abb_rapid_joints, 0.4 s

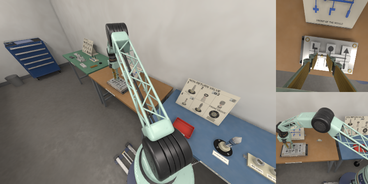R joints 25 62 64 0 54 -115, 936 -426 107, 0 0 -100, -100 1 0, 42. Torso joints 225. Camera 35 148 819, 49 -54 -69, -74 -67 0
MoveAbsJ [25.2,61.6,63.9,0.2,54.5,-115.1], vmax, fine, tool0;
g_MoveTo 42.4;
Set_torso [224.6];

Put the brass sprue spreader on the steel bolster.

MoveAbsJ [25.1,58.0,62.9,-0.4,58.9,-114.6], vmax, fine, tool0;
g_MoveTo 104.3;
